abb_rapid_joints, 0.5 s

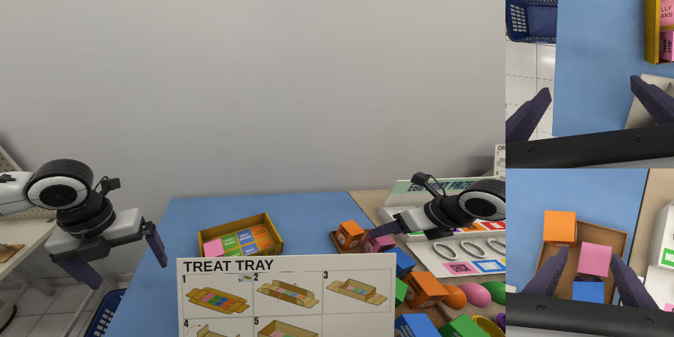R joints 90 82 -99 108 80 -58 19, 496 -412 929, 41 8 -91, 18 -98 0, 69. L joints 110 68 -111 125 95 -84 75, 362 286 962, 0 0 -100, 34 -94 0, 128. Torso joints 389. Base. Camera 159 0 1379, 84 0 -54, 0 -100 0
T_ROB_R: MoveAbsJ [89.7,81.6,-98.8,107.6,79.6,-57.6,18.5], vmax, fine, tool0;
T_ROB_R: g_MoveTo 68.7;
T_ROB_L: MoveAbsJ [109.5,68.3,-110.5,125.5,94.5,-83.8,75.5], vmax, fine, tool0;
T_ROB_L: g_MoveTo 127.7;
Set_torso [388.8];
Set_base [0.0,0.0,0.0];

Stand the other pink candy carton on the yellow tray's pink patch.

T_ROB_R: MoveAbsJ [89.3,81.9,-98.6,106.7,79.1,-57.6,19.4], vmax, fine, tool0;
